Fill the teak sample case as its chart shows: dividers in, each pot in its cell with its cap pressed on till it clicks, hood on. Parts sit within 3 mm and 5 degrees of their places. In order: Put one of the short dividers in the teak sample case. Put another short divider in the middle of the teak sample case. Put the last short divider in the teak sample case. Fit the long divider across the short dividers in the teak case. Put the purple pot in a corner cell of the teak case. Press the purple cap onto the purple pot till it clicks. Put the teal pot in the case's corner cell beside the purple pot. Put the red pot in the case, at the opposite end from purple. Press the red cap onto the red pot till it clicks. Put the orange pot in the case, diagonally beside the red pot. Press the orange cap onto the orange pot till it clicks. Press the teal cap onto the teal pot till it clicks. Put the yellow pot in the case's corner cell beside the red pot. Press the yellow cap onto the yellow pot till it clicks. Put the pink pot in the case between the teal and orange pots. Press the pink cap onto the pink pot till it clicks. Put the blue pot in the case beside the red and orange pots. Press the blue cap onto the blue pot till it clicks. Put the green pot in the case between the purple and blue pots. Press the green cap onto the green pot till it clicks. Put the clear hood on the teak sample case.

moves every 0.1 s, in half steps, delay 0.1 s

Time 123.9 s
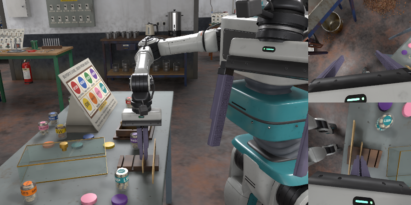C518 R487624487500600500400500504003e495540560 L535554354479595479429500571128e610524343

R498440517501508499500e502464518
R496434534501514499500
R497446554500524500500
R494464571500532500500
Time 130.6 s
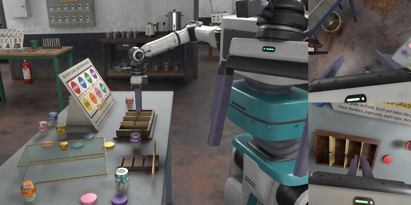C518 R479615588499600500507500600016e549529611 L535554355479595479429500571128e610524343

R512478419500466500500
R512490413499464499500
R513498412499464499500
R513500412499462499500
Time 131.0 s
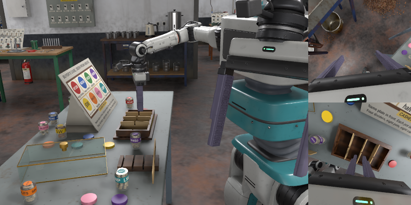C518 R481610573499600500486499599022e545530610 L535554354479595479429500571128e610524343

R515500413500462500500
R515500413500464500500
R513500412499464499500
R512500413499464499500e441502470
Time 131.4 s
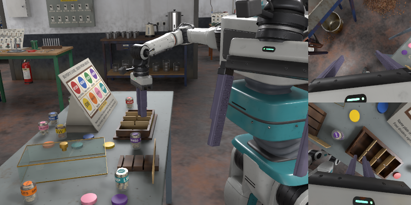C518 R484610554499600500459499591022e536532607 L535554354479595479429500571128e610524343

R513500415500464500500e442500466
R512498413500464500500e439510457
R516502412499464499500e437512450
R513502412499464499500
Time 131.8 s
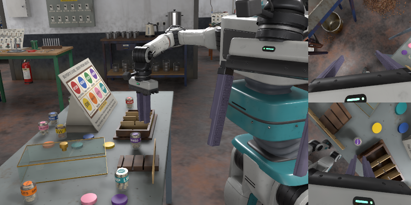C518 R487609535499600501435499576022e522533599 L535553354479595479429500571128e610524343

R512500413500462500500
R512498413500462500500
R515500413499464499500
R515500413497464500500
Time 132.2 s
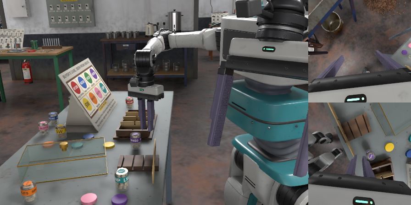C518 R490610516500600501416499555022e509535586 L535554354479595479429500571128e610524343

R512500413499464501500
R512502413500464500500
R512508413499464499500e464506421
R514516420497466500500e473508423
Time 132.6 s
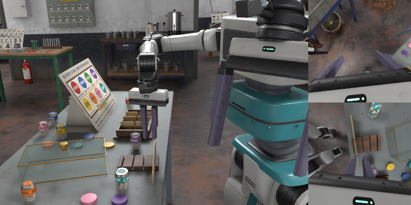C518 R493610494500600501404500527022e498538569 L535554354479595479429500571128e610524343

R510520430499472501500e480512433
R507526454500480500500e488512454
R503528476500490500500
R502518491497496500500
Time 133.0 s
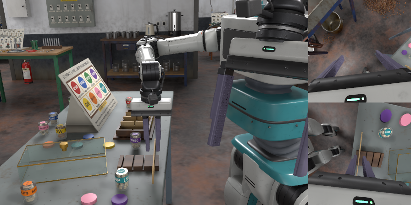C518 R495614480500600501400500506022e493540554 L535554354479595479429500571128e610524343

R501506499
hold
hold
R500516500
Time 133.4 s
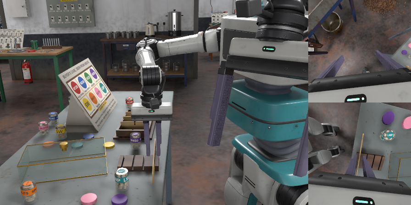C518 R496616479500600500400500504022e493541553 L535554355479595479429500571128e610524343

R500530500
R500536500
R500530500
R500518500
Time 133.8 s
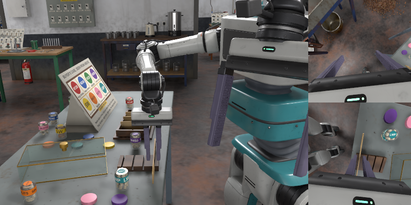C518 R496622479500600500400500504022e494543553 L535554354479595479429500571128e610524343

hold
hold
R500500500500500500478
hold
hold
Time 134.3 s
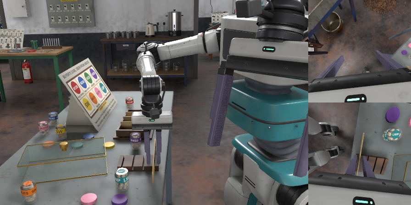C518 R496624479500600500400500504022e494545553 L535554354479595479429500571128e610524343

hold
hold
hold
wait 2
R500480500
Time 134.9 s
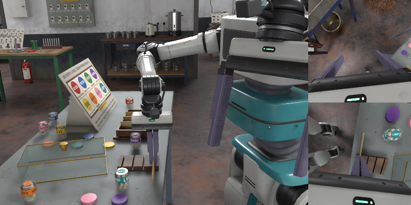C518 R496624479500600500400500504003e494545553 L535554354479595479429500571128e610524343

R499458504
R495440523
R491434546500502500500
R485446573
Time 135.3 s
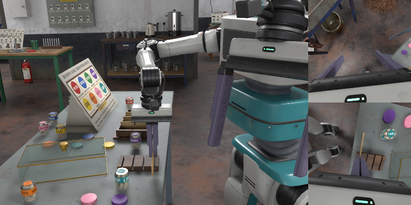C518 R495616480500600499400500504003e494541556 L535554354479595479429500571128e610524343

R481466591501502499500
R477482601
R477490604503502500500
R477496604
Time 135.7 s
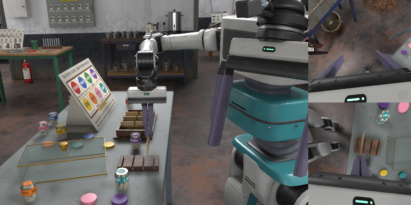C518 R491608499500600499400500505003e501536574 L535554354479595479430500571128e610524343

R477498604500502500500
R477500604e565482574
R479500606503502500500
R477500604503504500500
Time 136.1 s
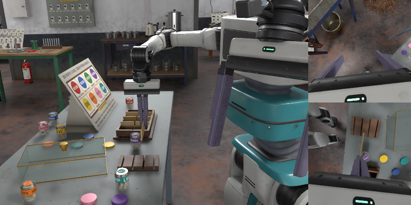C518 R486607522500600499400500506003e515533592 L535554355479595479430500571128e610524343

R477500604
R476502606
R477504601500502500500
R481504586
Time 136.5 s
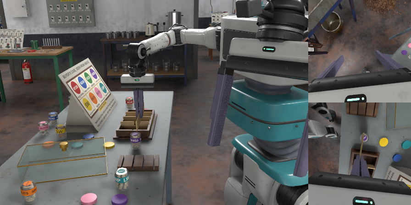C518 R481607545500600500400500508003e529531603 L535554354479595479430500571128e610524343

R484504567501502501500
R488506554
R491508546
R493512534
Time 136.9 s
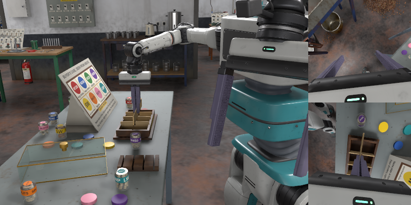C518 R478608560500600499400500509003e537531607 L535554354479595479429500571128e610524343

R494516524
R496512513
hold
hold
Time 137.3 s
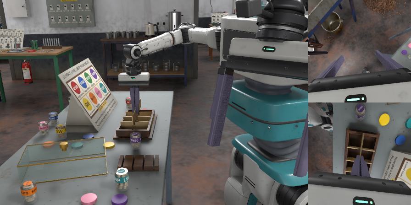C518 R477611567500600500400500509003e539531608 L535554354479595479429500571128e610524343

hold
R499508499
R499516499
R499518499
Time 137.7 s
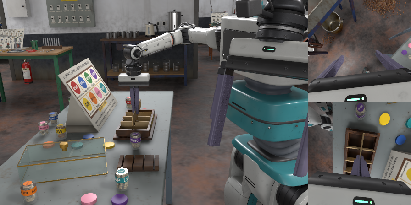C518 R477612567500600500400500509003e538531608 L535554354479595479429500571128e610524343

R499514501500502500500
R499512501
R500510500
hold
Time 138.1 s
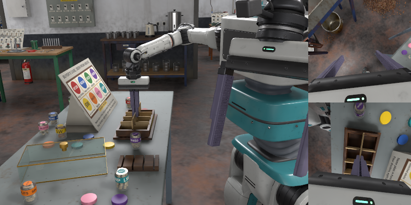C518 R476615567500600500401500510003e538531607 L535554354479595479429500571128e610524343

R503502500
hold
R503502500
hold
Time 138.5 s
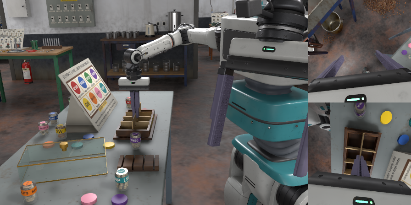C518 R477616567500600500401500510003e538532607 L535554354479595479429500571128e610524343

R500502500
R497502500
hold
R497504500
R500506500
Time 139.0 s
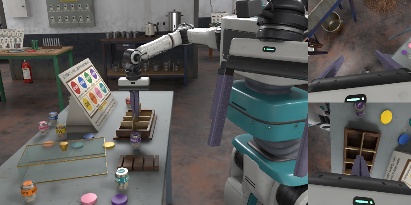C518 R477616567500600501401500511003e537532607 L535554354479595479429500571128e610524343

hold
hold
hold
R501496499
R501490499
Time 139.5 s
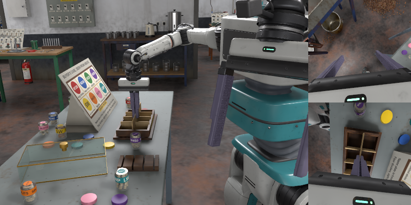C518 R477616567500600501401500510003e537532607 L535554354479595479429500571128e610524343

R500494500
R500500500
R499504501
R497502500
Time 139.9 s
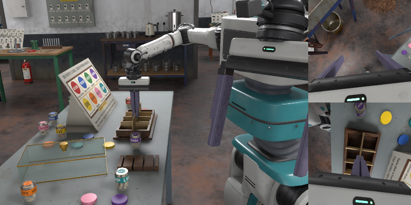C518 R477615567500600500401500510003e538532608 L535554354479595479429500571128e610524343

R496502502
R496502502
hold
R500500500
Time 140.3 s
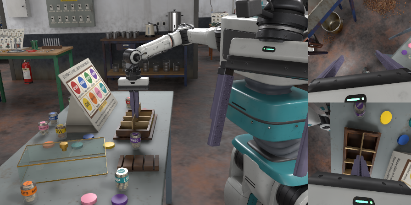C518 R476616567500600500400500510003e537532607 L535554354479595479429500571128e610524343

R503502500
R504502498
R503504500
R500504500
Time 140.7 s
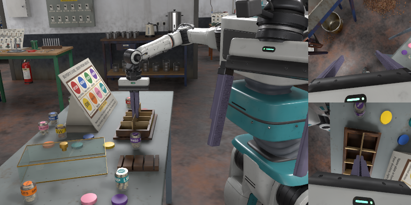C518 R476616567500600500401500510003e538532607 L535554354479595479429500571128e610524343

hold
R500502500
hold
hold
R500510500
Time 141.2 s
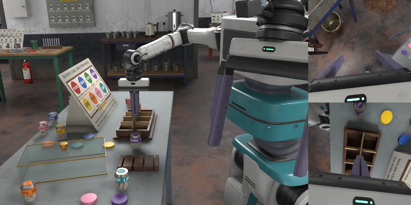C518 R476617567500600500401500510003e537532607 L535554354479595479429500571128e610524343

R500520500
R500524500
R500522500
R500516500
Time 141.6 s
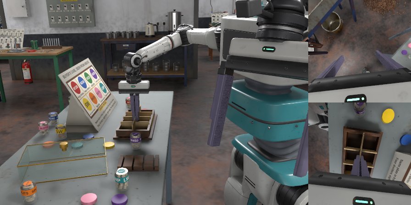C518 R476620567500600500401500510003e537532607 L535554354479595479429500571128e610524343

R500510500500500500514
R500504500500500500513
hold
hold
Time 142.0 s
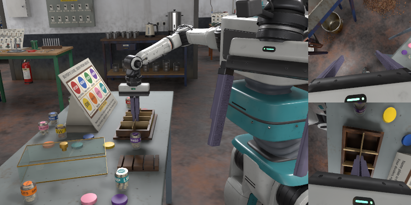C518 R477623567500600500400500510011e536533607 L535554354479595479429500571128e610524343

hold
hold
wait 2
R500482500
R500462497
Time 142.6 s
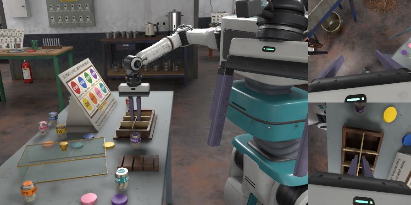C518 R476623567500600500401500510016e536533607 L535554354479595479429500571128e610524343

R501442487
R502434469500500500540
R502444442500498500540
R502462418501498499540e454498479
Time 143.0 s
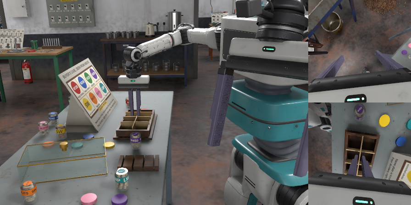C518 R476613565500600500401500510016e537531607 L535554354479595479429500571128e610524343

R504480404501498499534e441496470
R504492401
R504502401
R503508402499498499500
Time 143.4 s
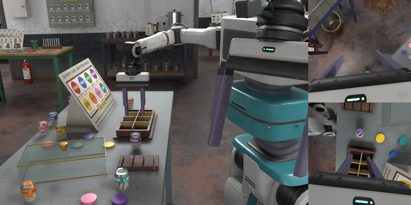C518 R477606544500600501400500509057e525531601 L535554354479595479429500571128e610524343

R503518411
R503526426
R502530453
R501528479
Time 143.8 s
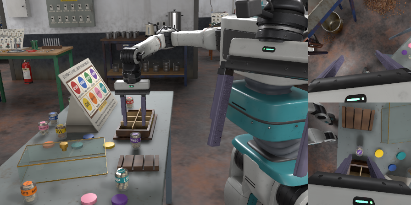C518 R478609525500600501400500508060e513534590 L535554354479595479429500571128e610524343

R500518494
R501506499
hold
hold
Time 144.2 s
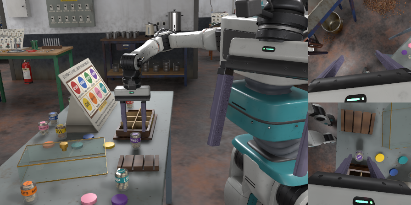C518 R478613522500600500400500508060e511535588 L535554355479595479430500571128e610524343

R500514503500498500500
R500528503
R500532503
R500528500
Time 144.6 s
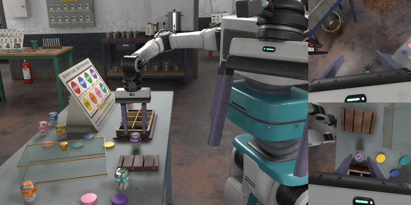C518 R478616522500600500400500507060e511537588 L535554354479595479429500571128e610524343

R501516501
R500506500
hold
R500500500500500500475
